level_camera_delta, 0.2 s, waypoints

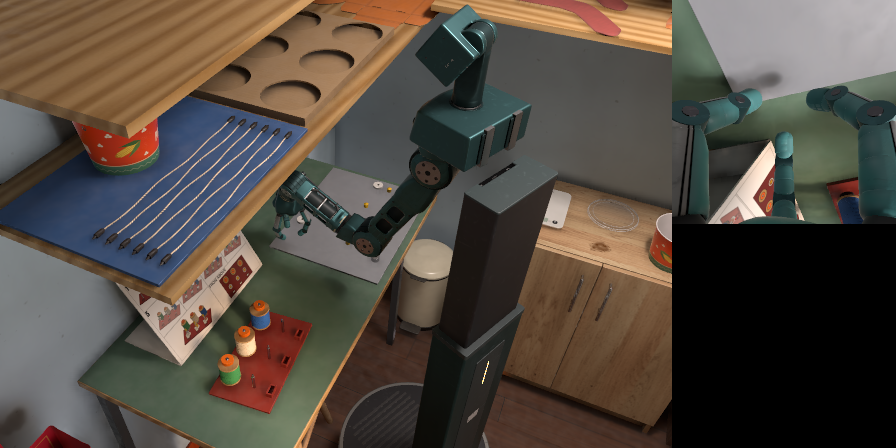R -133 1256 1393, 0 100 -1, 35 -1 -94, 46, tips 0 -31 153, 27 16 152, -27 15 153. Base. Camera 2223, 1 66 75, 100 -1 0

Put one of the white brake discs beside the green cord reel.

R511513553501500500499i500500500m500501499 B500500500
